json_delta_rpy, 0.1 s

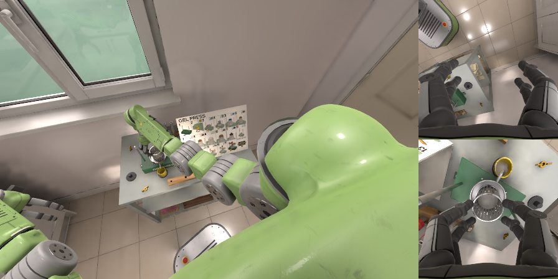R 639 -79 151, 0 0 -100, -17 99 0, 50, tips 19 -33 146, 18 33 146, -18 33 146, -18 -33 146. L 558 375 257, 0 0 -100, 69 73 0, 107, tips 18 62 147, 18 -61 147, -18 -62 147, -18 62 146. Base. Camera 93 -44 851, 47 -36 -81, -61 -79 0

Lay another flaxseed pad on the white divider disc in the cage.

{"right": {"position": {"x": -0.3, "y": 0.1, "z": 3.0}, "grip": 0.43, "thumb": {"thumb_x": 0.0, "thumb_y": -1.6, "thumb_z": 0.0}, "index": {"index_x": 0.0, "index_y": 1.9, "index_z": 0.0}, "middle": {"middle_x": 0.0, "middle_y": 1.3, "middle_z": 0.0}, "ring": {"ring_x": 0.0, "ring_y": -1.7, "ring_z": 0.0}}, "left": {"grip": 0.86}}
